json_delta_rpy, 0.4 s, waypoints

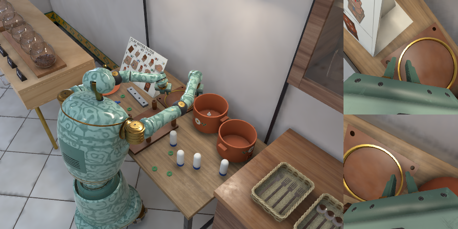R 765 -274 67, 15 5 -99, 33 -94 0, 26. L 696 -73 69, 40 14 -91, 33 -94 0, 26. Base. Camera -578 -924 1429, 59 37 -72, 52 -85 -1

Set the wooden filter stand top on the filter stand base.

{"right": {"position": {"x": 0.0, "y": -0.1, "z": -39.3}, "rotation": {"roll": 0.0, "pitch": 0.1, "yaw": 0.0}}, "left": {"position": {"x": -0.5, "y": -1.2, "z": -39.7}, "rotation": {"roll": -0.3, "pitch": -0.1, "yaw": -0.4}}, "base": {"forward": 0.2, "left": 0.1, "turn_left": 0.0}}
